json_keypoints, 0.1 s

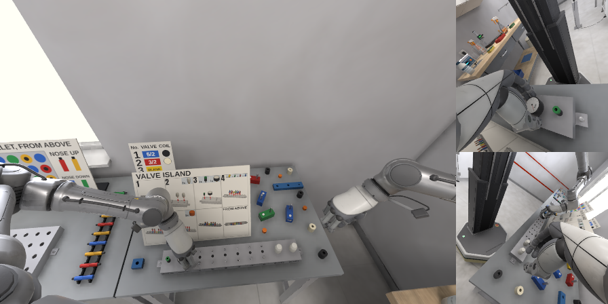R 459 -265 204, 0 0 -100, -37 93 0, 19, tips 16 33 134, 26 68 136, 7 67 135, -11 43 71. L 329 213 53, -1 1 -100, 59 81 0, 46, tips 13 -20 134, 25 -82 136, 7 -82 135, -11 -43 71. Base. Head 11 43. Camera 137 15 768, 72 13 -69, 18 -98 0
{"right": {"points": [458.6, -264.3, 324.2, 465.9, -282.9, 204.3, 451.5, -246.9, 204.1], "thumb": [15.6, 32.8, 134.1], "index": [25.6, 68.3, 135.6], "middle": [7.2, 67.3, 135.1], "ring": [-11.2, 43.2, 70.8]}, "left": {"points": [329.4, 211.5, 172.9, 347.9, 239.5, 53.1, 309.2, 186.0, 52.8], "thumb": [13.5, -19.7, 134.1], "index": [25.2, -81.9, 135.7], "middle": [7.2, -82.0, 135.2], "ring": [-10.6, -43.4, 71.0]}, "base": [0.0, 0.0, 0.000], "head": [0.184, 0.753]}

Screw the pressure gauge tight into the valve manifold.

{"right": {"points": [458.4, -264.0, 324.3, 465.8, -282.9, 204.5, 451.4, -246.6, 204.2], "thumb": [15.2, 33.0, 134.1], "index": [26.1, 68.1, 135.2], "middle": [7.2, 67.6, 134.8], "ring": [-11.3, 43.3, 70.5]}, "left": {"points": [327.5, 213.1, 173.3, 332.6, 246.1, 53.4, 322.4, 180.6, 53.3], "thumb": [13.0, -19.8, 134.3], "index": [25.2, -81.8, 135.7], "middle": [7.2, -81.8, 135.1], "ring": [-10.6, -43.4, 71.1]}}
